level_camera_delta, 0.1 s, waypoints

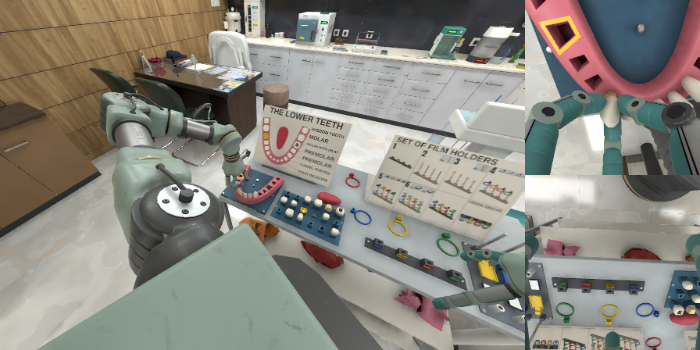R 406 391 59, 0 100 0, -58 0 82, 142, tips 0 -82 147, 71 41 147, -71 41 147. L -112 585 505, 3 100 -2, 99 -3 -12, 13, tips 0 13 146, 14 -8 146, -13 -7 146. Base. Head 54 46. Camera 647, 0 72 69, 100 0 0

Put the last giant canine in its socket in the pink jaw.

R500500500500500500500 L500514500501499500487t500491495i488507493m513507492 B500500500
